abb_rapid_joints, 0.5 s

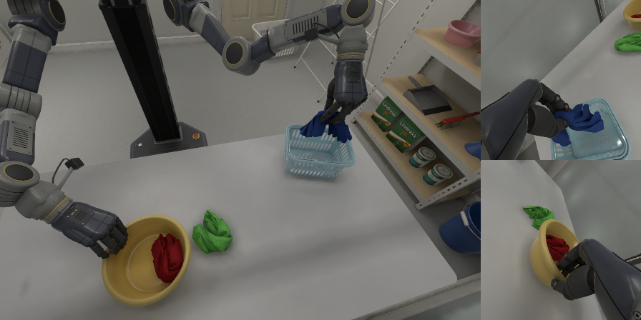R joints 10 70 -48 35 80 -55 -63, 728 -52 71, 27 11 -96, 42 88 22, 6, tips 15 34 125, 21 56 126, 4 54 125, -12 54 122, -28 51 109. L joints 30 85 36 43 -7 -102 -54, 583 530 236, -1 -3 -100, -98 18 0, 0, tips 13 -35 125, 27 -49 125, 5 -52 126, -10 -43 56, -22 -42 51. Torso joints 461. Camera 934 175 633, -54 18 -82, 25 97 5
T_ROB_R: MoveAbsJ [10.2,69.6,-48.2,34.6,80.1,-55.2,-62.7], vmax, fine, tool0;
T_ROB_R: g_MoveTo 6.3;
T_ROB_R: Set_thumb [15.5,33.6,124.6];
T_ROB_R: Set_index [21.5,56.0,126.4];
T_ROB_R: Set_middle [4.0,53.7,125.2];
T_ROB_R: Set_ring [-12.2,54.0,121.8];
T_ROB_R: Set_little [-28.0,50.9,109.3];
T_ROB_L: MoveAbsJ [29.9,84.8,36.1,42.9,-6.8,-101.6,-54.5], vmax, fine, tool0;
T_ROB_L: g_MoveTo 0.0;
T_ROB_L: Set_thumb [13.3,-35.5,125.1];
T_ROB_L: Set_index [27.2,-48.8,125.1];
T_ROB_L: Set_middle [4.9,-51.9,126.3];
T_ROB_L: Set_ring [-10.1,-43.0,55.9];
T_ROB_L: Set_little [-21.8,-41.8,51.0];
Set_torso [460.8];

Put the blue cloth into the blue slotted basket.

T_ROB_R: MoveAbsJ [10.0,69.7,-48.4,34.4,80.0,-55.2,-62.6], vmax, fine, tool0;
T_ROB_R: g_MoveTo 0.0;
T_ROB_R: Set_thumb [16.0,49.9,119.6];
T_ROB_R: Set_index [20.5,45.4,122.8];
T_ROB_R: Set_middle [4.1,51.0,124.0];
T_ROB_R: Set_ring [-11.8,51.2,120.7];
T_ROB_R: Set_little [-27.5,51.7,109.3];
T_ROB_L: MoveAbsJ [32.7,85.3,35.8,39.6,-6.5,-99.9,-56.6], vmax, fine, tool0;
T_ROB_L: Set_thumb [18.4,-67.6,110.9];
T_ROB_L: Set_index [20.0,-36.6,119.4];
T_ROB_L: Set_middle [4.8,-35.8,117.8];
T_ROB_L: Set_ring [-10.2,-43.3,55.7];
T_ROB_L: Set_little [-21.3,-41.4,51.2];
